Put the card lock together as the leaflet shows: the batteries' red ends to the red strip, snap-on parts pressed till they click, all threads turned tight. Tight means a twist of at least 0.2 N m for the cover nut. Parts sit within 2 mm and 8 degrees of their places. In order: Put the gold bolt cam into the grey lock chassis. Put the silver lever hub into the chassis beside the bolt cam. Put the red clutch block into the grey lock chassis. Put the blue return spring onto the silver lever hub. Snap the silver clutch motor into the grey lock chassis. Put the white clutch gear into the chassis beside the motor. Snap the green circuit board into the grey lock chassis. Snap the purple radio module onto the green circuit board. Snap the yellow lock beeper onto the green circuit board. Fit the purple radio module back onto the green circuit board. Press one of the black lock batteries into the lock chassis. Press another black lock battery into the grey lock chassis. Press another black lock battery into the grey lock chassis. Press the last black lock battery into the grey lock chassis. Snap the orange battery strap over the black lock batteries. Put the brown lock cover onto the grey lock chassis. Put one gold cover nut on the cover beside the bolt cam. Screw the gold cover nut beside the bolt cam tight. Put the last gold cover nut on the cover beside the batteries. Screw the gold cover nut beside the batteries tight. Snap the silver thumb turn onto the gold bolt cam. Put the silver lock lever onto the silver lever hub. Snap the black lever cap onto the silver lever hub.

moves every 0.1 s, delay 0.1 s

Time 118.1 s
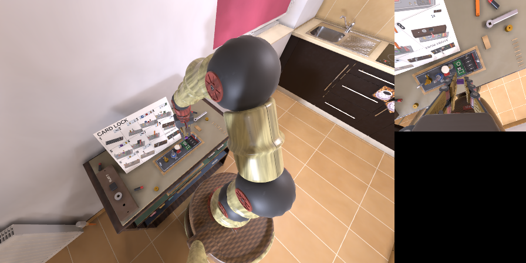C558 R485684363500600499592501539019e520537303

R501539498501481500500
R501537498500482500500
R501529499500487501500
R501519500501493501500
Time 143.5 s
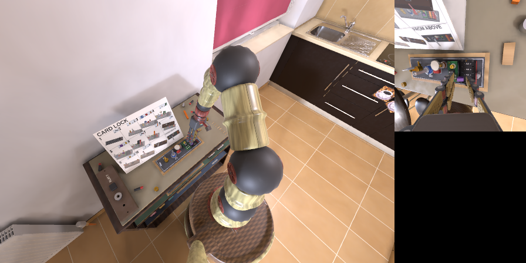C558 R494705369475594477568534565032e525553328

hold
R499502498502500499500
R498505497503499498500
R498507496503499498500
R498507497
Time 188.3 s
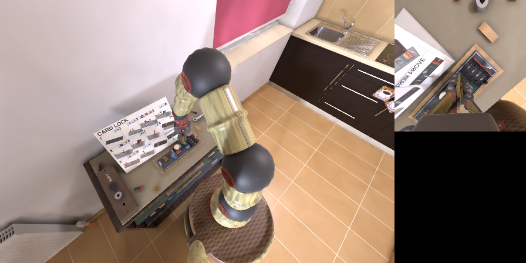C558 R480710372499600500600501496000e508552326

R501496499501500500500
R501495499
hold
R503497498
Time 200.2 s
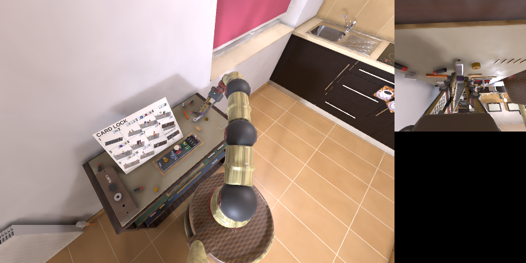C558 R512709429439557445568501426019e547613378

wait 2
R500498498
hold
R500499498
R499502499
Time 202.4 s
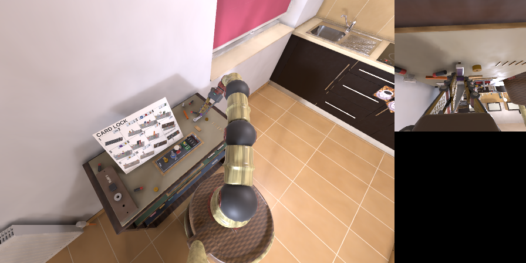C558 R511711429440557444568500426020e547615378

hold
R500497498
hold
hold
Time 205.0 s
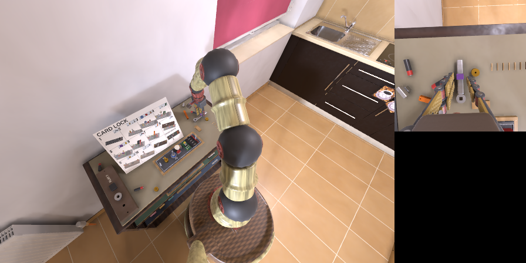C558 R508710426510599510568500427034e519565348

R498500497513500485500
R499500497513500485500
R499500499513500486500
R500499499509500491500
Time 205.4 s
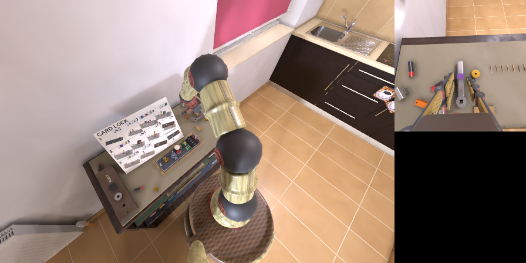C558 R507711425531590529568500427034e511566343

R500499499
hold
hold
hold
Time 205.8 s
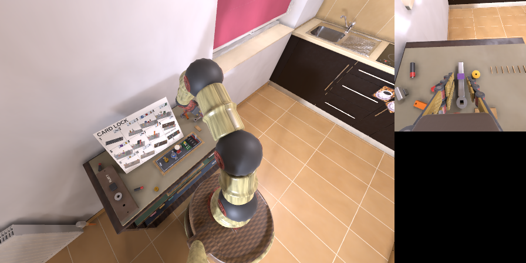C558 R506711425536587534568500427034e508568341

hold
R502498499
hold
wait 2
R502501500500501500500
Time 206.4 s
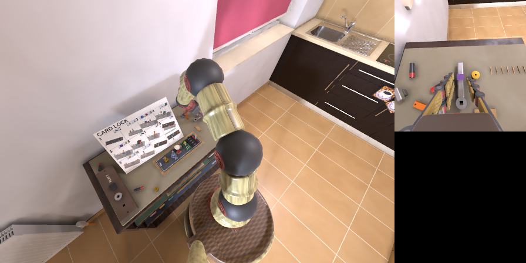C558 R507711425536587534568500427034e508568341

R503503501
R504504501
R503503500
hold
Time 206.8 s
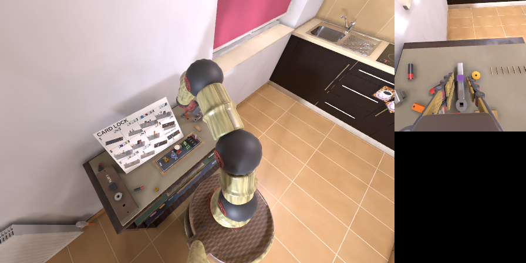C558 R507712425536587534568500426034e508569342

hold
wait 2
R501499499500500500476
hold
hold
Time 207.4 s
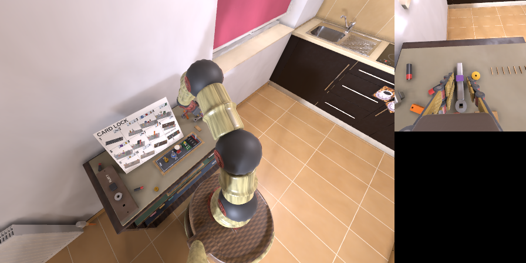C558 R508713425536587534568500426034e508570342

hold
hold
hold
hold
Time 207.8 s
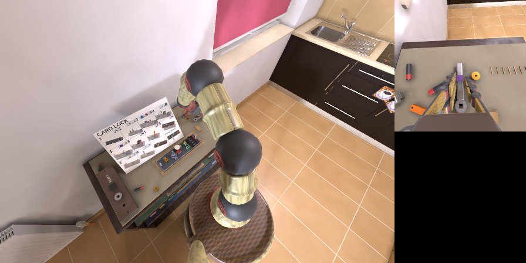C558 R508713425536587534568500426022e508570342

hold
hold
hold
hold
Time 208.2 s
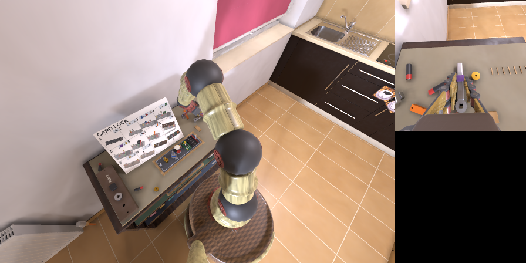C558 R508713425536587534568500426019e508570342

hold
R501494500497500503500
R502491500493500507500
R503489501489500512500
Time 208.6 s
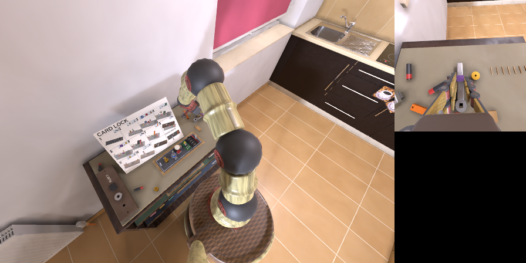C558 R508713425536588532568500426019e509569342

R504491501487500514500
R503492502487500515500
R502494502487500515500
R502495502487500515500
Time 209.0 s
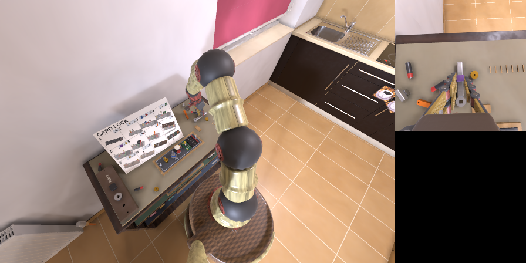C558 R509709426518597515568500426019e516564346

R502496502487500516500
R503497501486500516500
R503497501486500516500
R503497502487500516500
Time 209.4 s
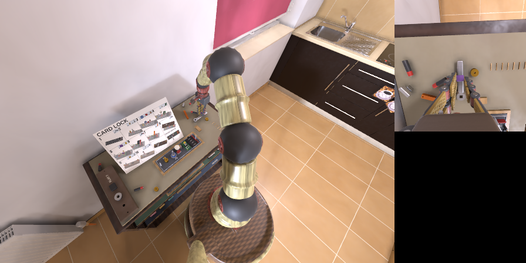C558 R510708427497600497568499426019e524566352

R502497502487500516500
R503498501487500516500
R503498501487500515500
R503499501486500515500
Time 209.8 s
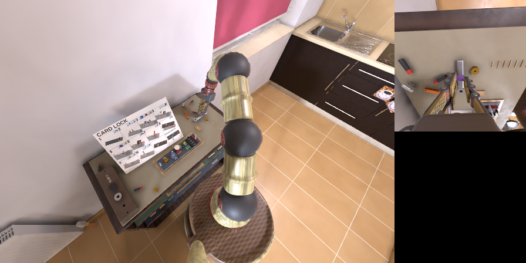C558 R511708428476595479568500426019e532574360

R502499501486500515500
R502500501487500515500
R502499501487500516500
R503499500487500516500
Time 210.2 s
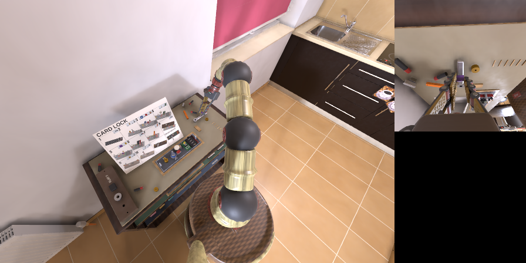C558 R511708429458582462568500427019e539587368

R503500500486500515500
R502500500486500515500
R501501499487500514500
R501500499492500509500
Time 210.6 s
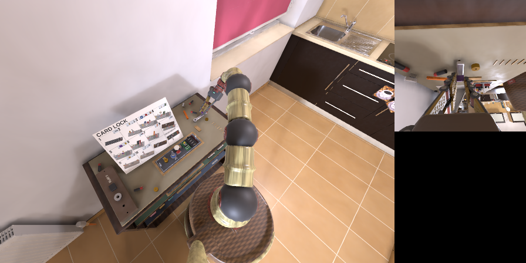C558 R512709430443563447568500427019e545606376

R501499498497500504500
hold
hold
hold
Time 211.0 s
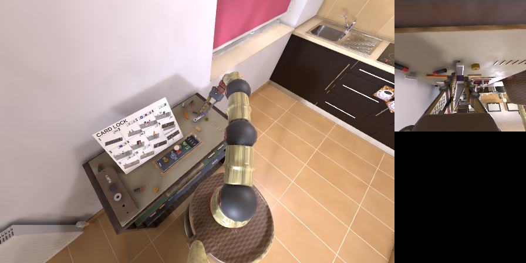C558 R513709429439557444568501427019e548614378

hold
hold
hold
R498498498
hold
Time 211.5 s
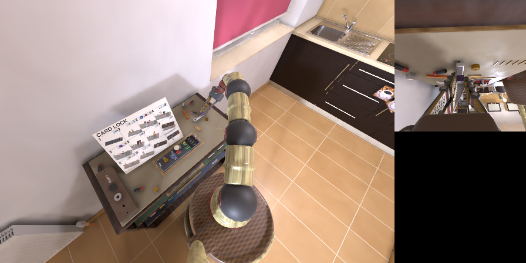C558 R513709430439557444568501427019e548614378

hold
hold
R500500498
R499502498
R499504498
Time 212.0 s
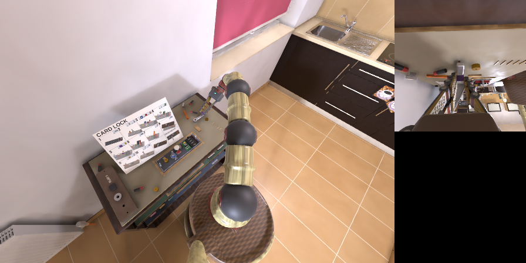C558 R512709430440557444568501427019e547614378

R499503498
R500501498
R500500498
R500499498
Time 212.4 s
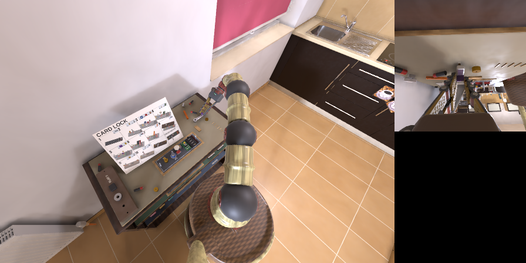C558 R512711429440557444568501427019e547616378

hold
hold
R499498498500500500510
R499498498500500500509
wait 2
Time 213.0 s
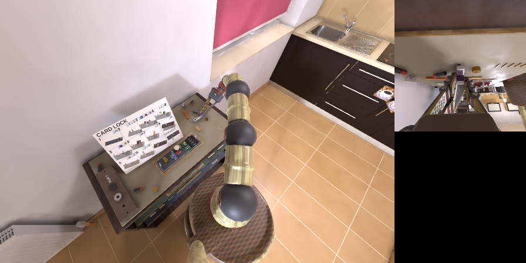C558 R512711429439557444568501427019e547616378

R500498499
hold
hold
hold
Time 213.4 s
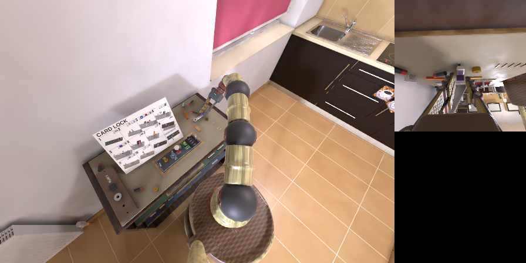C558 R512712430439557444568501427028e547616378

R499496498505501494505
R498493497510501489500
R497489496513500486500
R498490495513500485500
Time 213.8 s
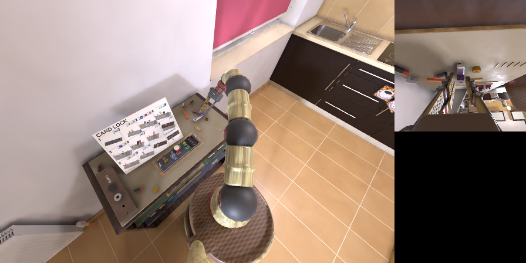C558 R512710429445567450567501426028e546608376

R498492498513500485500
R498494498513500485500
R498497497513500485500
R498497497513500485500
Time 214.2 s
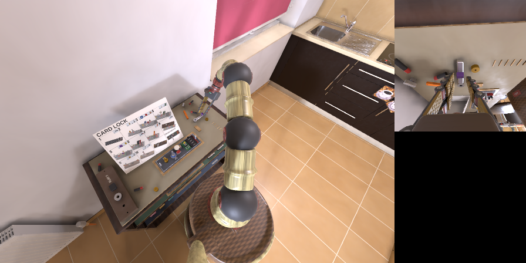C558 R511709429460584464567500426033e540589369

R498497497513500485500
R498497497513500485500
R498498497513500485500
R497498497514500485500
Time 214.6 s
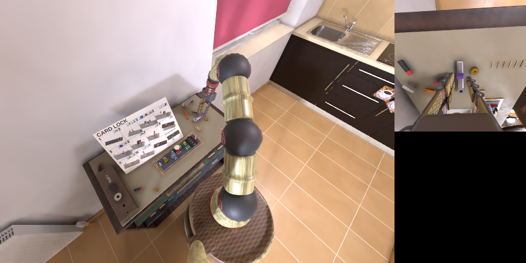C558 R511708428476595479567500426033e533576361

R498499497514500484500
R498498497513500486500
R498498497508500491500
hold
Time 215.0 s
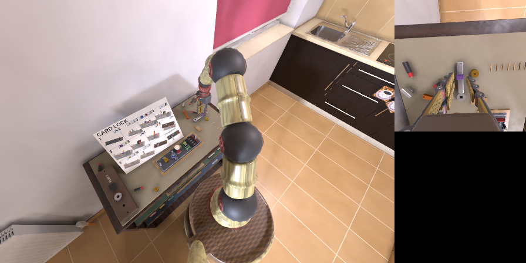C558 R510708428498600499567501426033e526567353

hold
hold
hold
hold
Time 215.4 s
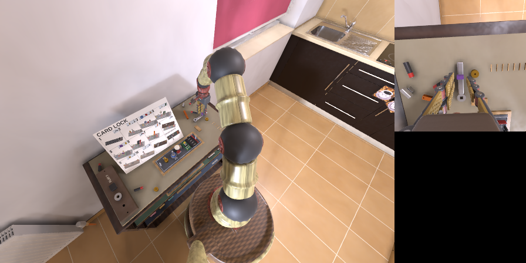C558 R510708427499600500567500426033e524566352

R500501498
R500504499
R500503499500500499500
R500500499
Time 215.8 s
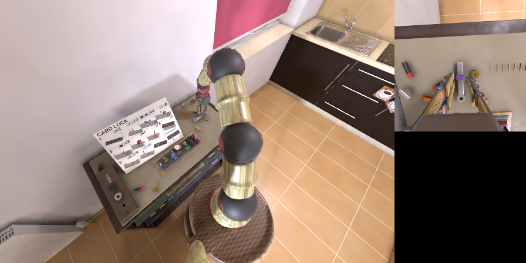C558 R510709427499600500567500426033e524567352

hold
hold
R500498499500500500477
hold
hold
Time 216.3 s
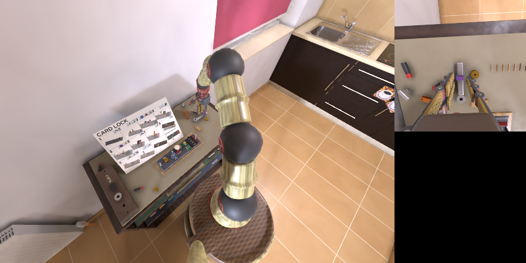C558 R510710427500600500567500426033e524567352

hold
hold
hold
hold
